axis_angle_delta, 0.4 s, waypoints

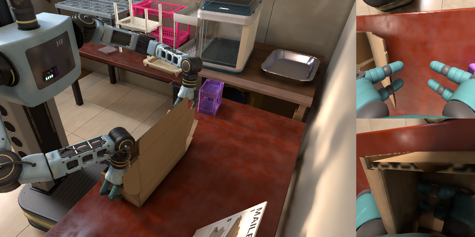R 442 -206 606, -5 -24 -97, 20 95 -24, 3, tips 19 -11 106, 19 9 105, -19 8 105, -19 -10 106. L 531 234 675, -4 -19 -98, 19 96 -20, 40, tips 19 30 114, 19 -26 112, -19 -30 114, -19 30 114. Base. Camera 796 -640 1352, -25 75 -61, 94 34 2

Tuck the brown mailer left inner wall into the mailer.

right position: 0.0 0.1 -0.1; rotation: -0.74 0.63 0.25 0.7; gripper: 0.0; thumb: 0.0 1.2 -1.5; index: 0.0 -1.0 -0.1; middle: 0.0 -0.7 0.2; ring: 0.0 1.7 -3.1
left position: -1.2 -6.6 1.4; rotation: -0.98 0.19 -0.01 19.3; gripper: 6.9; thumb: 0.0 0.9 0.7; index: 0.0 -2.1 1.2; middle: 0.0 -1.2 1.0; ring: 0.0 1.0 0.8
base: 0.0 0.0 0.0
